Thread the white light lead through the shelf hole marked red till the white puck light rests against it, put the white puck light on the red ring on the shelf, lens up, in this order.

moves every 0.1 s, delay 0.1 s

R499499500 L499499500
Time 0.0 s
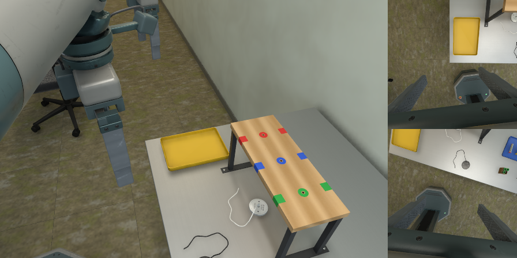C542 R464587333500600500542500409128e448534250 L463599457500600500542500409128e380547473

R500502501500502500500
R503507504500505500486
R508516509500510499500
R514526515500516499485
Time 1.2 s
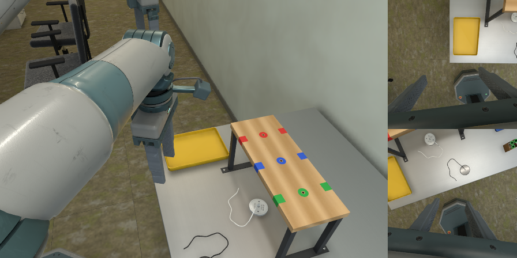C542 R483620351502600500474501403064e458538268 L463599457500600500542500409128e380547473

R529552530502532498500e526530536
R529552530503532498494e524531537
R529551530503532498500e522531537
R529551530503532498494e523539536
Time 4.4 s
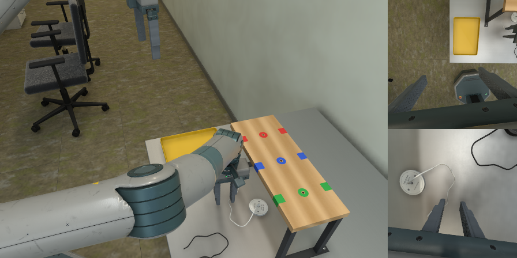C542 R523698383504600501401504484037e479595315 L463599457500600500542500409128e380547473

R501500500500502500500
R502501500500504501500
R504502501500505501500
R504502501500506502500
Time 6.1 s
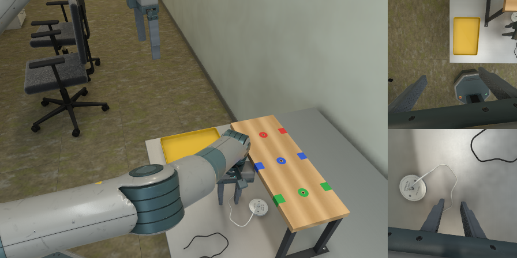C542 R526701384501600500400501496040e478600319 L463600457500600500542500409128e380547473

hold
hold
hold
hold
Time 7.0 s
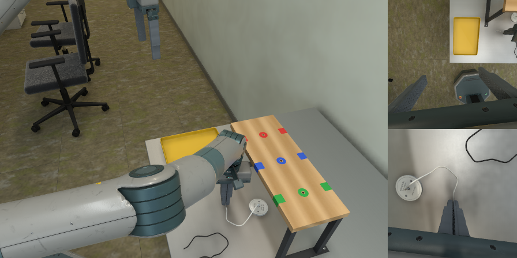C542 R522700383502600500400502496002e479597316 L463600457500600500542500409128e380547473

R476461486500511501500
R485448485500515502500
R490442486500518502500e496462483
R492439486500519502500e494461484
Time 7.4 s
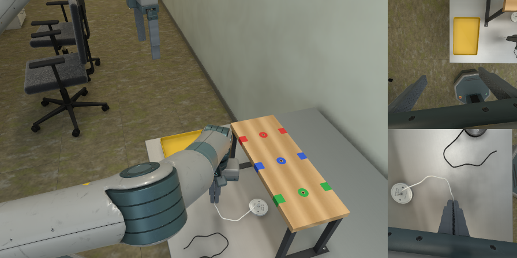C542 R513691379502600500400502505002e480585307 L463599457500600500542500409128e380547473

R493439486500519501500e492461485
R493439485500519501500
R493439485500519501500
R494446487500517501500
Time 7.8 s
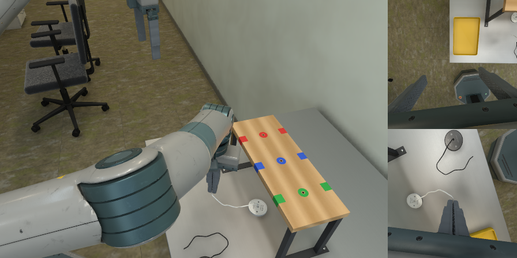C542 R511668373501600501404501529002e477570300 L463600457500600500542500409128e380547473

R495456490499513501500
R496472494499508501500
R498485496
R499495498500502500500
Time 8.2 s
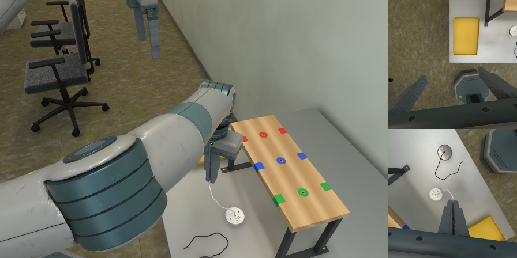C542 R509653370500600500410500544002e474561295 L463599457500600500542500409128e380547473

R499498499
hold
hold
R506496500500501500500
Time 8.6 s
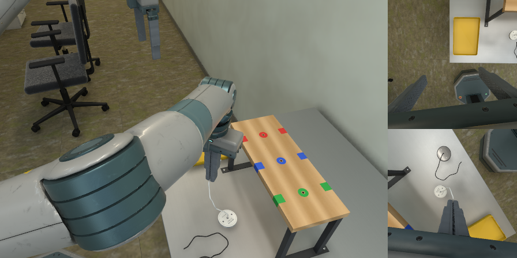C542 R509651369500600500412500547002e474560295 L463600457500600500542500409128e380547473

R516493501500503500500
R531488502501507500500
R541483503501510500500
R539476502502514499500
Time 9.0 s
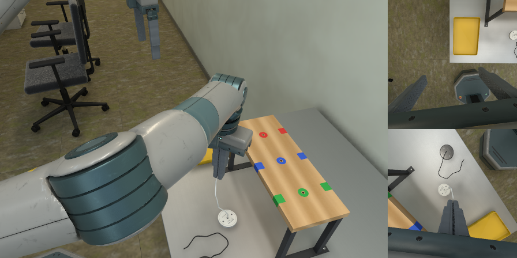C542 R516648370499600501414499551002e474561297 L463599457500600500542500409128e380547473

R531470500502517499500e498498518
R518463498502520498500
R509456496503523499500
R503450496503527499500e493484498
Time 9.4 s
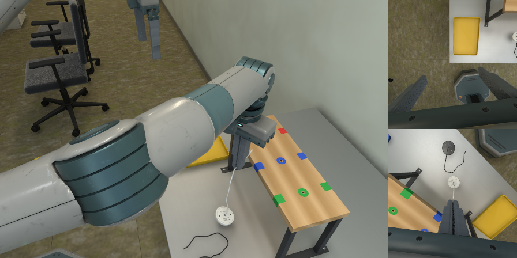C542 R526640370500600503425498566002e474561301 L463600457500600500542500409128e380547473

R501445494504531500500e494485496
R501441494504534500500
R501437493505537501500
R500434494505538501500
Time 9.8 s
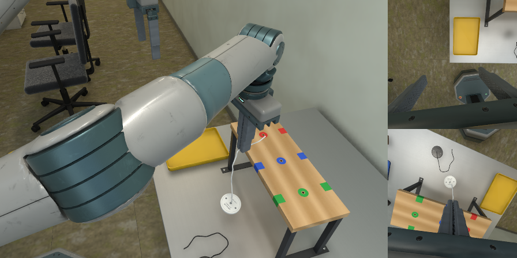C542 R528619369502600507457495590001e471554299 L463600457500600500542500409128e380547473

R500435494506538502500
R502440495507537502500
R505445496508537503500
R508452498510536504500
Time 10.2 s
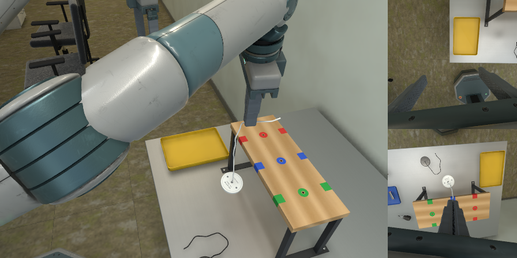C542 R529597367505599513502487599001e466545298 L463599457500600500542500409128e380547473

R511458500512535504500
R514465501515534504500
R518471503517534504500
R522477504520533505500
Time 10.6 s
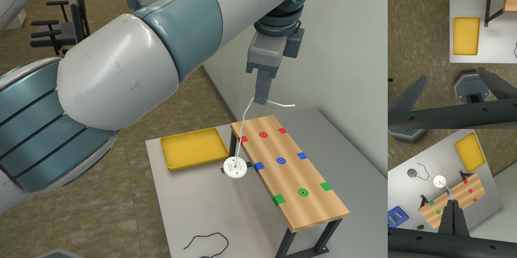C542 R533583367508596526543474586001e463541298 L463600457500600500542500409128e380547473

R526483507522532505500e504505488
R529491508524531505500e505507481
R529498509524529504500e506510475
R529503509525528504500e508514469
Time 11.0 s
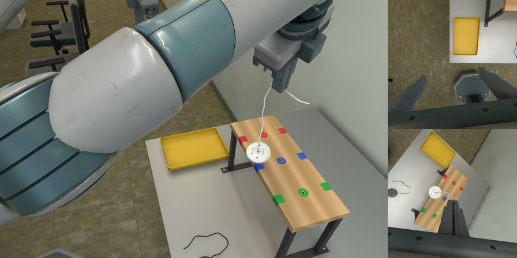C542 R543578370515588545573459554001e464541293 L463599457500600500542500409128e380547473

R527507509526526504500e508515466
R524510508526523505500
R520513507525521505500
R516515506524519506500
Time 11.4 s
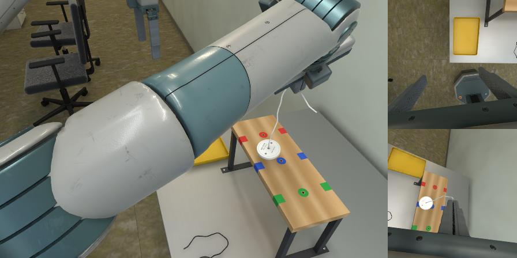C542 R552581373527573563587453516002e466545281 L463599457500600500542500409128e380547473

R512517506523517506500
R508519505522515507500
R505521504521513507500
R501523503520511507500
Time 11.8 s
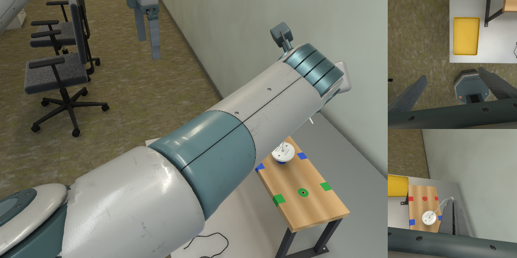C542 R557587375536557574591461486002e468551270 L463599457500600500542500409128e380547473

R499524503520510506500
R497524505519511506500
R496524508519512505500
R496524512517513504500
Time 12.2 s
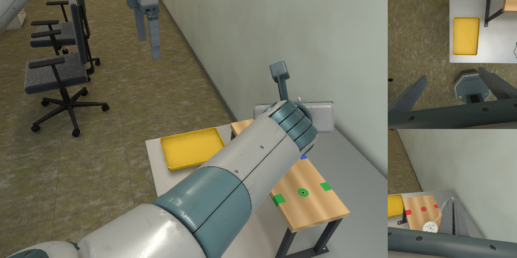C542 R558596377543542580590474465002e469558262 L463599457500600500542500409128e380547473

R496524516516515503500
R496524520514517502500
R496523523513520502500e504486540
R497522526511522501500e506489550
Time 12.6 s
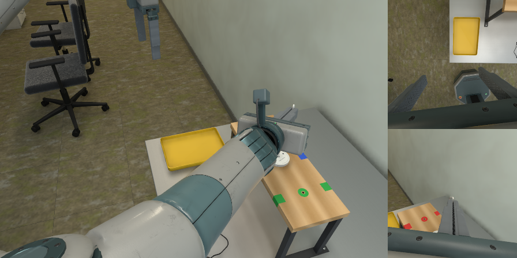C542 R557605383556528578583486446002e470558264 L463599457500600500542500409128e380547473

R498524527509524500500e509498557
R498524529507526499500e511507562
R498522530506526499500e513517564
R497520530505525499500e513526561
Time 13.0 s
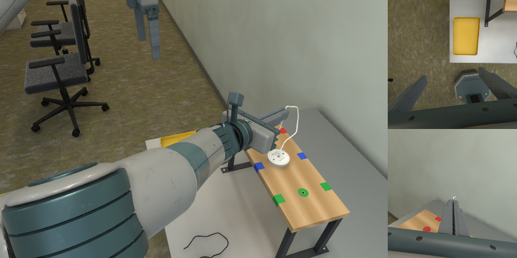C542 R556613393576520562564494424002e472556281 L463599457500600500542500409128e380547473

R496518528504523499500e513534556
R496515524503520499500e511537550
R496513521503517499500e508536544
R497510517503514499500e505532538
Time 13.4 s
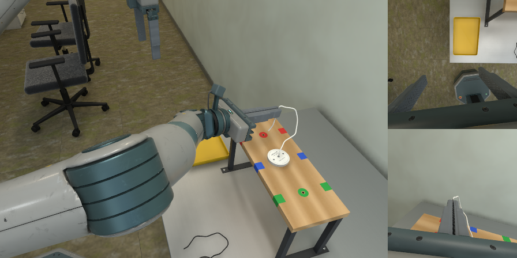C542 R555620402590518541542497409002e476565300 L463600457500600500542500409128e380547473

R497508513502512499500e503528532
R497505509502509499500e502523524
R497503506501506499500e501517516
Re501512510
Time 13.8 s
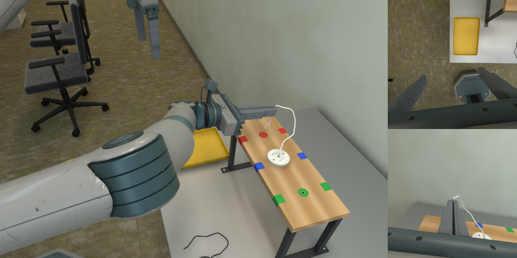C542 R555623407594516529530499405002e477574311 L463600457500600500542500409128e380547473

hold
R499499500
hold
hold
R498500499501500498500
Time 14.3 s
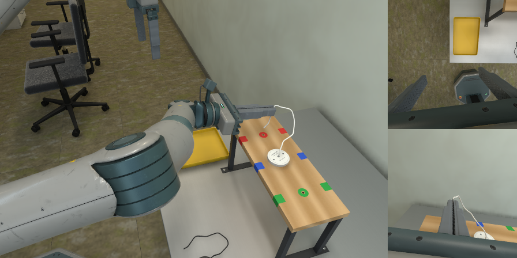C542 R554623408595516527527499404002e477576313 L463599457500600500542500409128e380547473

R497501499501500496500
R496504498501500492500
R494505498501500488500
R493507499501500485500e504530508
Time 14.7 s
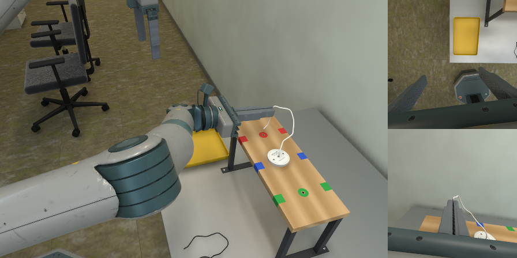C542 R554624408596510527527499404002e477578314 L463599457500600500542500409128e380547473

R492507499501500484500e505538506
R492507498502500483500
R491507498502500484500e503539505
R492505498502500487500e502534503
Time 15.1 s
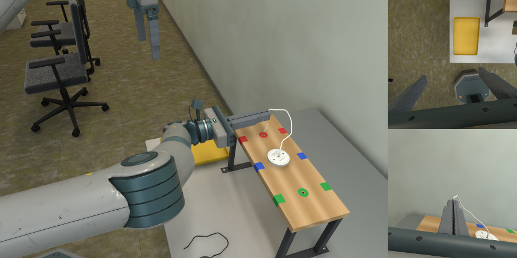C542 R551627408596492527527495404002e479589315 L463600457500600500542500409128e380547473

R493503499501500491500e501527502
hold
R498499498500500497500
hold
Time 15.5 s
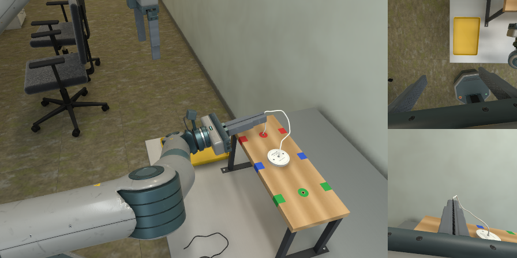C542 R549629408595482527526494404002e479598316 L463600457500600500542500409128e380547474

hold
hold
R500500499
R500501499
R500503499
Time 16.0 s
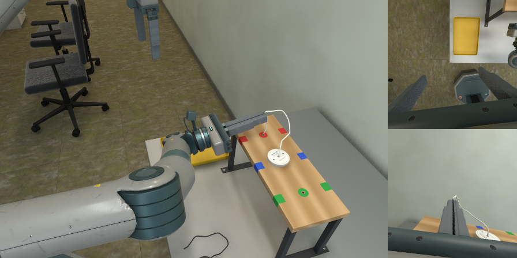C542 R549628407594481527526493404002e479598316 L463599457500600500542500409128e380547473

R499504498
R499506498500500502500
R499507499500500503500
R500510499500500507500
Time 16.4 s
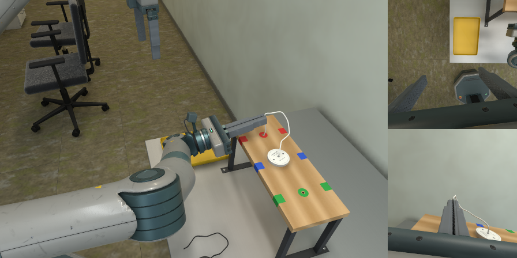C542 R550630407595482527526494404002e479599316 L463600457500600500542500409128e380547473

R500512499501500510500
R500513498501500511500e501498497 Le504502498
R500513498500499510500
R501513499500499508500
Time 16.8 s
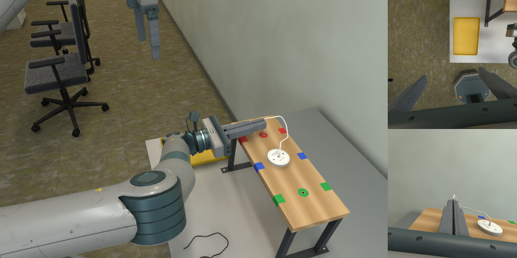C542 R550634407596491527527497404002e480599314 L463600457500600500542500409128e380547473

R501514499500500506500
R501514499500500506500
R501513499500500505500
R501510499500500505500
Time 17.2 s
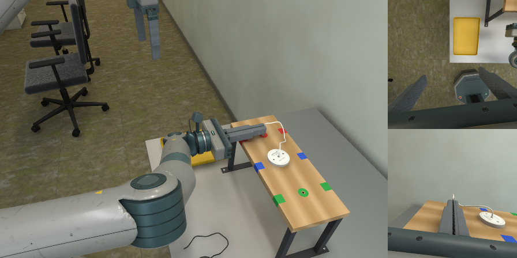C542 R550640407596499527527499404002e480600313 L463600457500600500542500409128e380547473

R500508498
R500504499500500502500
hold
hold
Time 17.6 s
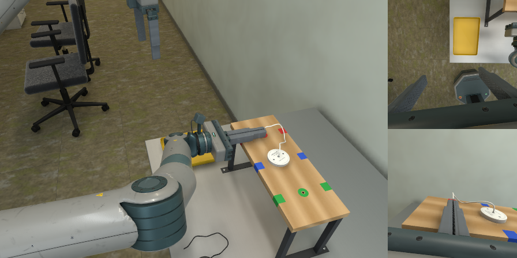C542 R551643407596504527527500404002e480601313 L463600457500600500542500409128e380547473

hold
R499499499500500500540
R499499498500500500540e500500503
R499499498500500500540e499499503
R499499499500500500534
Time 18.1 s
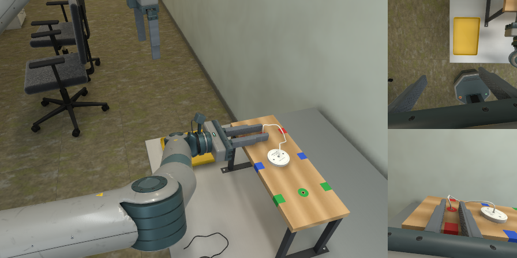C542 R551643407596504527527500404032e480601313 L463599457500600500542500409128e380547473

hold
hold
hold
R495498498
